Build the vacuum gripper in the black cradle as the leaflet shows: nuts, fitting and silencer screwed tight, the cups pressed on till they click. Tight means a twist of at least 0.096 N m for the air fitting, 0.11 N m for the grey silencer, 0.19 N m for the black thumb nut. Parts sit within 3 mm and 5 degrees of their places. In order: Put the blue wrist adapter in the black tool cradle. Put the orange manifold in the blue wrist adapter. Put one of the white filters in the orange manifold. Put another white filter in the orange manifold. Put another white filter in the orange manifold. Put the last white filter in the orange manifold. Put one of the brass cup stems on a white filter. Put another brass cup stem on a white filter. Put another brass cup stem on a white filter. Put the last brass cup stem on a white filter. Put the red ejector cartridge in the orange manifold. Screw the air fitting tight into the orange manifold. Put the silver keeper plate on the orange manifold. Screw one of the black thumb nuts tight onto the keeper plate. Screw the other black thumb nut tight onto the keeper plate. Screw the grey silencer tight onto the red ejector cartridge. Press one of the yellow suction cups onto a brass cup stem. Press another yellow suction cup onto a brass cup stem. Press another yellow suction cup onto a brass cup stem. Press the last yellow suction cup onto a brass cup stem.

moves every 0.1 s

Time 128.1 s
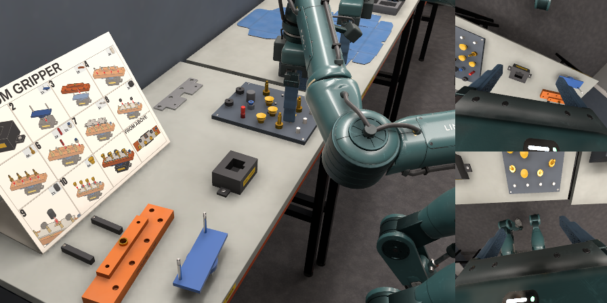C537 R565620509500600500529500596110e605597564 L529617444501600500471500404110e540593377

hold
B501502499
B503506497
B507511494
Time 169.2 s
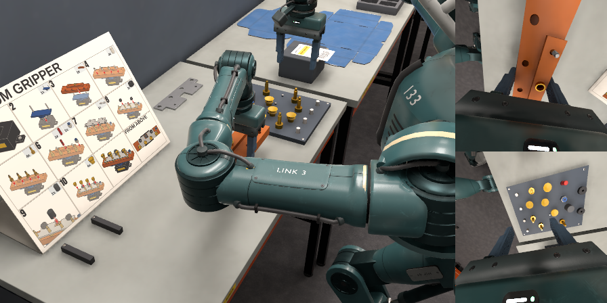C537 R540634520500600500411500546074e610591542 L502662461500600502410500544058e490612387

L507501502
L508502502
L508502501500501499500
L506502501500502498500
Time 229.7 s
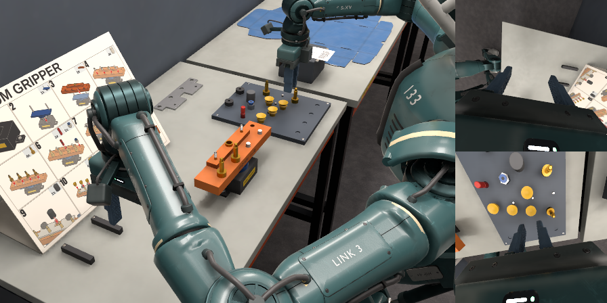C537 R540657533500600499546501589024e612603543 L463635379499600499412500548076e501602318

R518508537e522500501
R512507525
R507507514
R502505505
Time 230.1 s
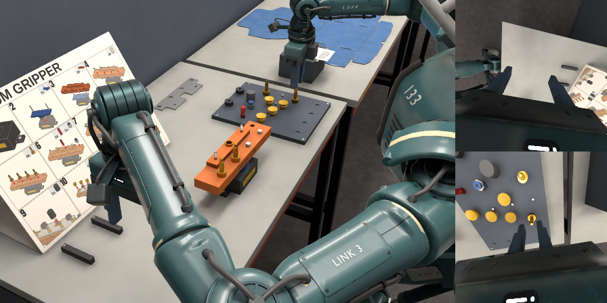C537 R544660542500600500546500589024e619603543 L463635379499600499412500548076e501602318

hold
R500500500
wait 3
R500505500
R500511499
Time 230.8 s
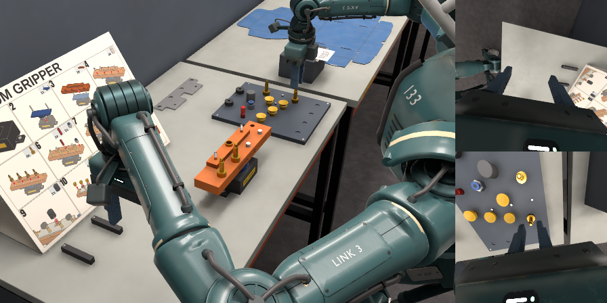C537 R544660542499600500546500589024e619604543 L463635379499600499412500548076e501602318

R500518499
R500521500
R500518500
R500511500
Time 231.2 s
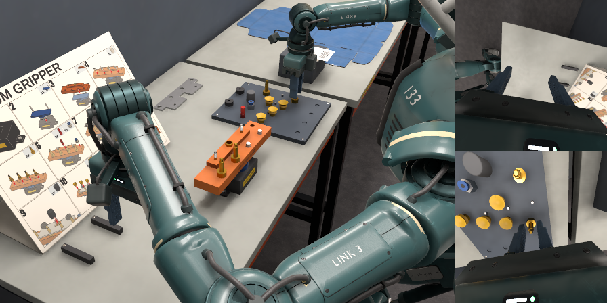C537 R544668542500600500546500589024e619606543 L463635379499600499412500548076e501602318

R500505500
hold
hold
R500500500500500500477
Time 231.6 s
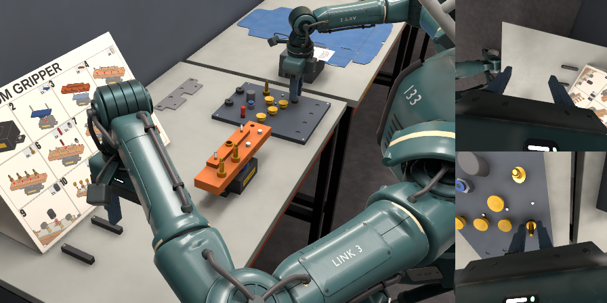C537 R544669542500600500546500589024e619606543 L463635379499600499412500548076e501602318

hold
hold
hold
hold
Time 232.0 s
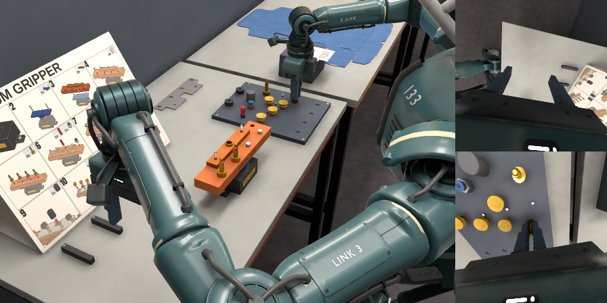C537 R544669542500600500546500589009e619606543 L463635379499600499412500548076e501602318

hold
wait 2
R500492500
R499484499
R496481492
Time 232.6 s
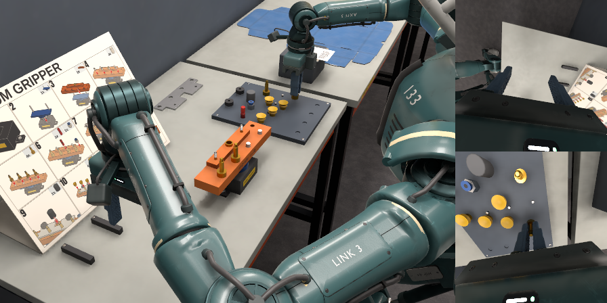C537 R544665542499600500546500589009e619606543 L463635379499600499412500548076e501602318

R492484483
R486485469
R480486458
R477487452
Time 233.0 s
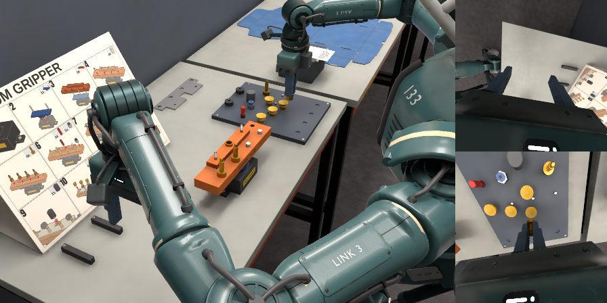C537 R538659528500600500546500589009e612604543 L463635379499600499412500548076e501602318

R476487450e464493496 Le500500501
R477487450
R477487450
R477487450
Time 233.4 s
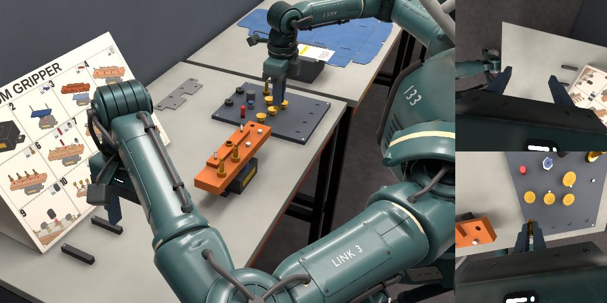C537 R528654507500600500546500589009e597602541 L463635379499600499412500548076e501602319

R476486450
R476486450
R476487450e458489478
R477490449
